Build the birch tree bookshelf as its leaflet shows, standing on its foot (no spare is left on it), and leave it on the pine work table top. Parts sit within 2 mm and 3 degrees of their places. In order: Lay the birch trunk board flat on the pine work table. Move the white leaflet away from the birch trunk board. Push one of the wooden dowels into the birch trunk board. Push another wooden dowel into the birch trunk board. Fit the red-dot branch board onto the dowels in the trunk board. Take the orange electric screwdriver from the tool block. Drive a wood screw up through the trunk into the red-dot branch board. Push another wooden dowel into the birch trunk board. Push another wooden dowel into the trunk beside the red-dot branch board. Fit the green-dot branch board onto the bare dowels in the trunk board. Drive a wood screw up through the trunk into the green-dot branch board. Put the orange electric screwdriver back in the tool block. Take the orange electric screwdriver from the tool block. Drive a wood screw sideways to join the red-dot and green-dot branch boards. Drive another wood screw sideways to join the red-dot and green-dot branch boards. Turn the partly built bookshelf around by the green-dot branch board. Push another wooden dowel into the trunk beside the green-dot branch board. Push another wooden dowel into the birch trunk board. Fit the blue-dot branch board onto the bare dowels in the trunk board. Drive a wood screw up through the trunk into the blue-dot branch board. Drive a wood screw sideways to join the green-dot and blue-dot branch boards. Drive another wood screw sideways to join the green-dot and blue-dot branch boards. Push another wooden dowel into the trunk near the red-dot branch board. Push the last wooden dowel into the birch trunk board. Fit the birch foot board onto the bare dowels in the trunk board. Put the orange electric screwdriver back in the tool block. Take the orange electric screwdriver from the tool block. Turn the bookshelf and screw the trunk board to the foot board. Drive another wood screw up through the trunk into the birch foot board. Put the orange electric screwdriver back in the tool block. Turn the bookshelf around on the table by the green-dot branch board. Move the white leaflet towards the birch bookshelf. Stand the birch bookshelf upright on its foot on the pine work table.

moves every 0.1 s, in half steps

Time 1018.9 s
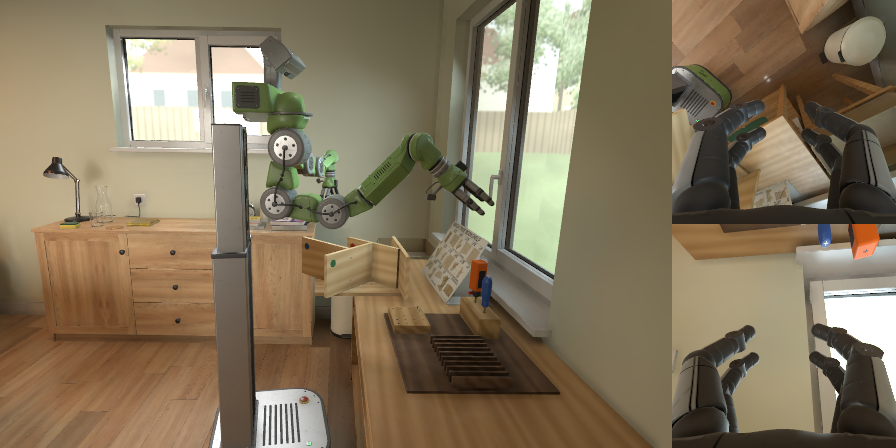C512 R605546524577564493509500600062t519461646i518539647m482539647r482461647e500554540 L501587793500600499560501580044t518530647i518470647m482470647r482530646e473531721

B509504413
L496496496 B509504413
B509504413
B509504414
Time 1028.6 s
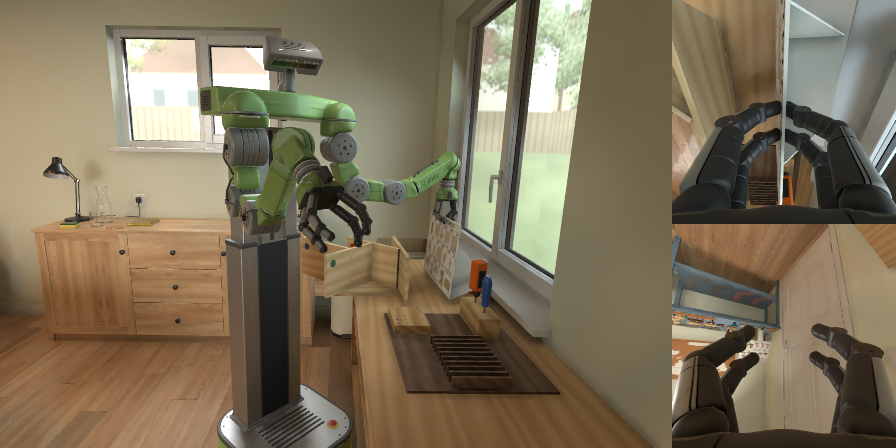C512 R504546423543564436583500556062t519461646i518539647m482539647r482461647e449554515 L622585667500600500600500502000t518504644i518491645m482491646r482504644e556550639

hold
hold
hold
hold
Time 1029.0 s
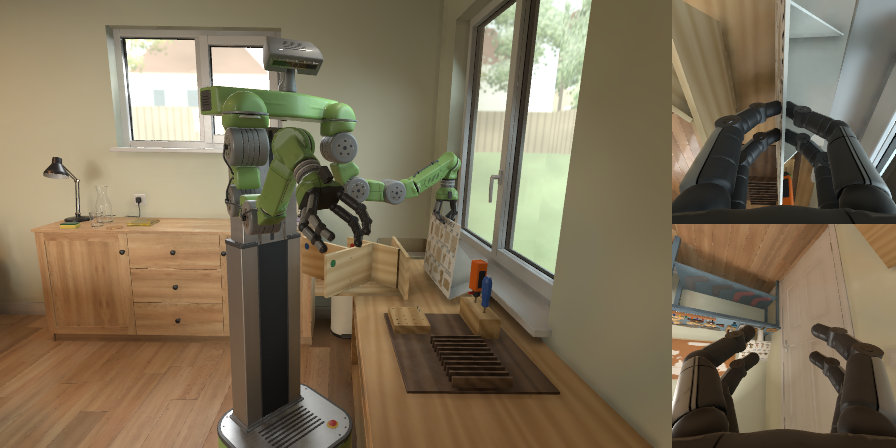C512 R504546423543564436583500556062t519461646i518539647m482539647r482461647e449554515 L622585667500600500600500502000t518504644i518491645m482491646r482504644e556550639

L494494502
hold
L496496500
Li500529482m500529482r500475485
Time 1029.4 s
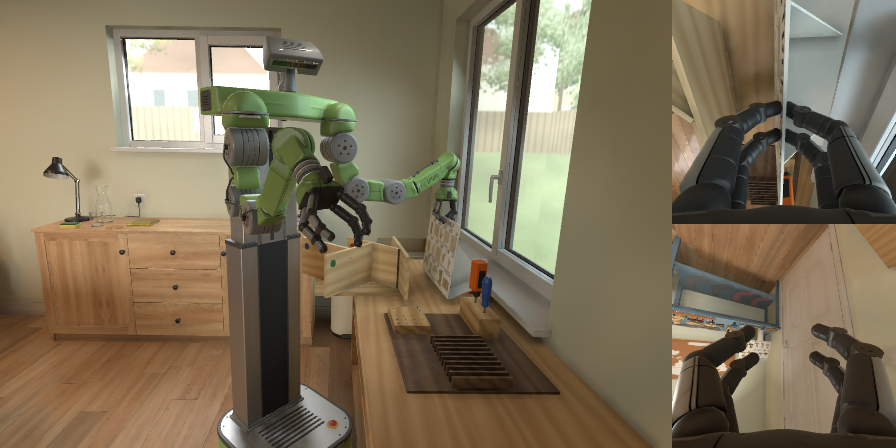C512 R504546423543564436583500556062t519461646i518539647m482539647r482461647e449554515 L622585668500600500600500502000t518504644i518491645m482491646r482504644e556550639

hold
B497497500
B488488500
B477477500
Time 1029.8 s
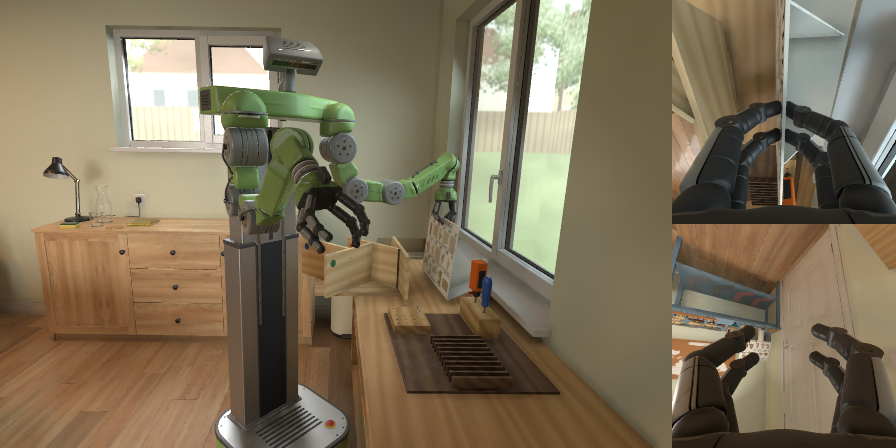C512 R502546423542564436583501556062t519461646i518539647m482539647r482461647e446554515 L619586667499600500600501502000t518504644i518491645m482491645r482504644e553550639

B468468500
Lr500476486 B464465500
B466466500
B474474501
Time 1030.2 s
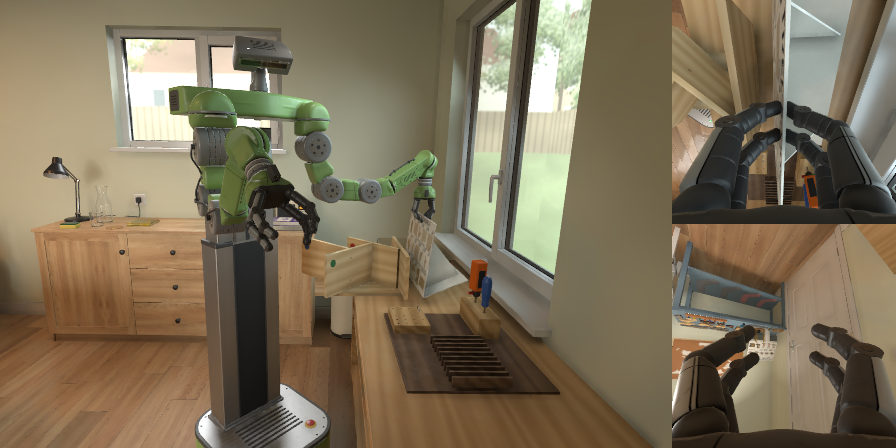C512 R477545423543564436583499555062t519461646i518539647m482539647r482461647e426554515 L595583668501600500600499502000t518504644i518491645m482491645r482504645e533550639

B486485501
hold
hold
hold
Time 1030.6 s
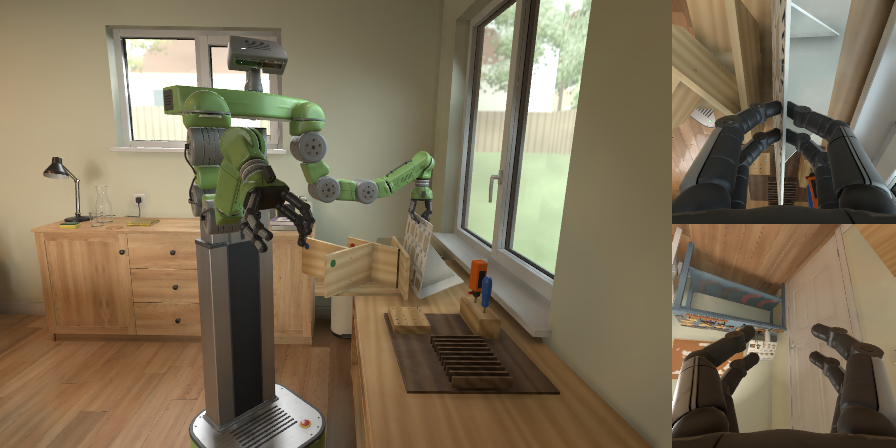C512 R479546423543564436583500556062t519461646i518539647m482539647r482461647e422554515 L595585667500600500600500502000t518504644i518491645m482491645r482504645e529550639

hold
hold
hold
hold
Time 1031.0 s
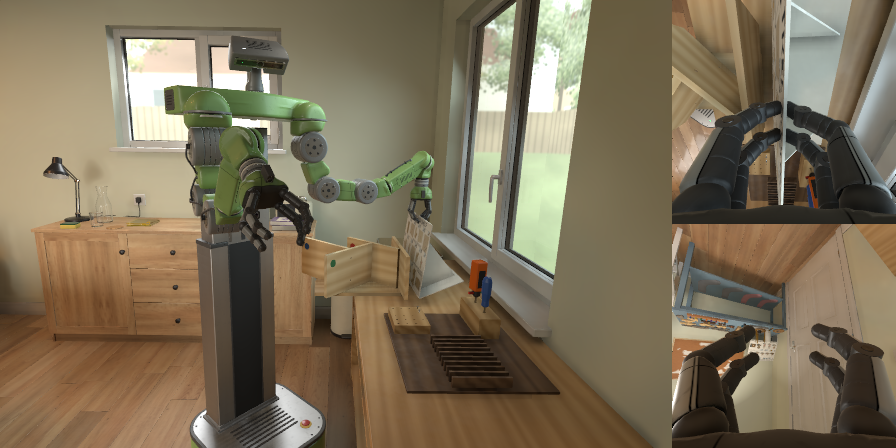C512 R476545423543564436583500556062t519461646i518539647m482539647r482461647e422554515 L594584668500600500600500502000t518504644i518491645m482491645r482504645e528550639

hold
hold
Lt500484491i500530481m500530481r500476486
L492496502
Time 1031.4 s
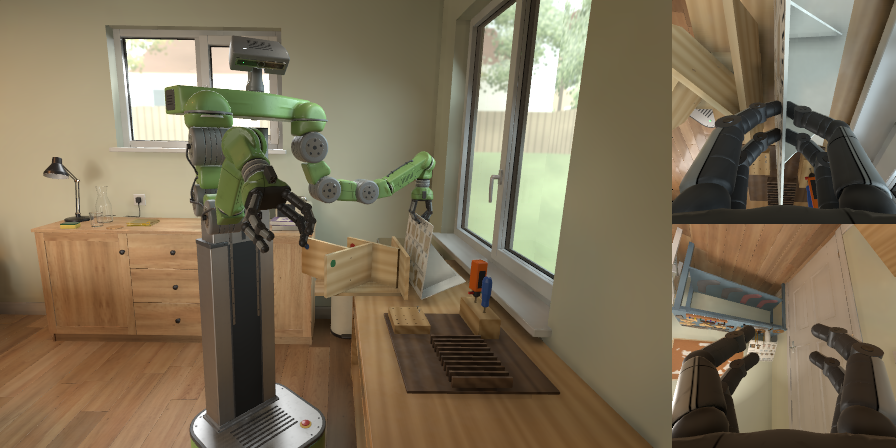C512 R478546423543564436583500556062t519461646i518539647m482539647r482461647e422554515 L595585667500600500600500502000t518504644i518491645m482491645r482504645e529550639

L472494502
L458496502500502500500
L456506502500504500500
L468514504498504500500e474508496
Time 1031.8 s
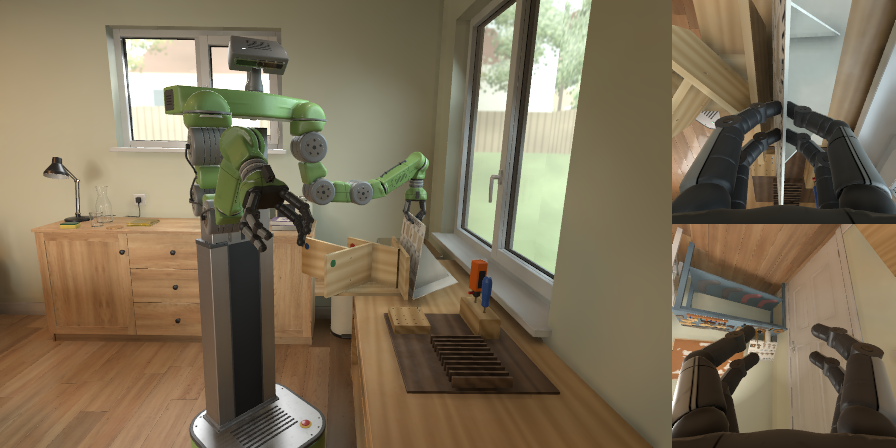C512 R477545423543564436583500556062t519461646i518539647m482539647r482461647e422554515 L587586668500600500600500500000t518504644i518491645m482491645r482504645e523551638

L492520504e494506500
L518518502e512500502
L538516498e528490504
L550508498e536480504
